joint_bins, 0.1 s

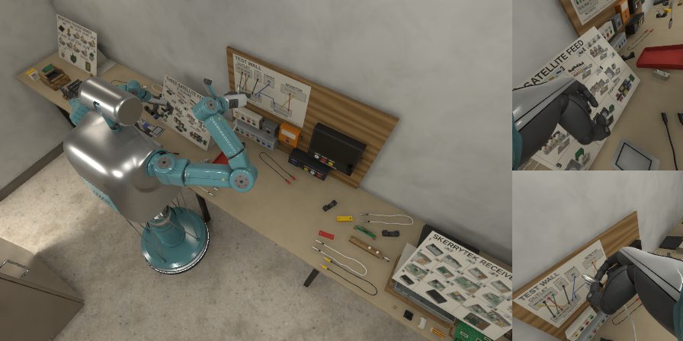R joints 97 69 -36 131 67 -103 129, 438 -306 588, 73 48 -49, 52 -85 -7, 1, tips 19 35 106, 20 55 108, 6 46 62. L joints 28 60 -32 123 69 -62 17, 406 207 178, -14 -22 -97, -85 53 0, 10, tips 17 -29 107, 18 -65 107, 6 -43 74. Torso joints 365. Base. Camera -268 -860 1418, 45 30 -84, 56 -83 1

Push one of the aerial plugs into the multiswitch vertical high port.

129 127 128 128 128 127 128 0 128 128 128 128 128 128 128 128 128 128 128 128 128 128 128 128 28 128 128 128 128 128 128 128 128 128 128 128 144 128
